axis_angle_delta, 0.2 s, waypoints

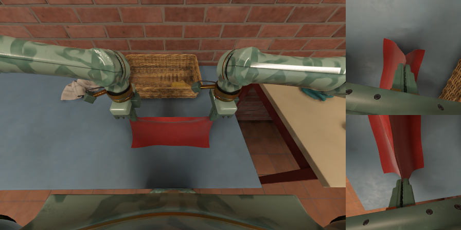R 404 -151 129, -1 0 -100, 100 2 -1, 2. L 401 149 128, -1 0 -100, 100 1 -1, 2. Base. Head 0 56. Camera 163 0 497, 56 0 -83, 0 -100 0

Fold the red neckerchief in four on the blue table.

right position: 2.1 0.1 2.7; rotation: -0.82 0.56 0.09 0.1; gripper: 0.1
left position: 2.1 0.0 2.8; rotation: 0.85 0.48 -0.22 0.1; gripper: 0.1
base: 0.0 0.0 0.0
